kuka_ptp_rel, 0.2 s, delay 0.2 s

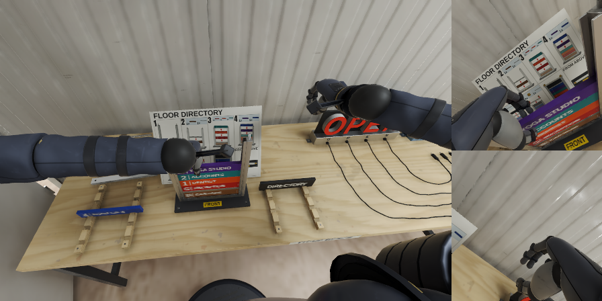R joints 96 91 -100 124 31 -52 65, 527 -442 331, 39 -18 -90, 89 -16 42, 24, tips 15 27 124, 24 66 125, 6 67 125, -10 40 66, -21 39 60. L joints 89 17 -104 112 44 -77 97, 484 -40 216, 2 -4 -100, -99 17 -3, 25, tips 15 -27 124, 24 -67 126, 6 -67 125, -10 -40 66, -21 -39 59. Torso joints 727. Base. Head -17 49. Camera 125 -23 696, 63 -19 -76, -29 -96 0

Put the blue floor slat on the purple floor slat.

R: GRIP(24.5)
L: PTP_REL {A1 1.03, A2 0.19, A3 1.18, A4 0.44, A5 1.57, A6 -0.74, A7 -0.70}
L: GRIP(24.7)
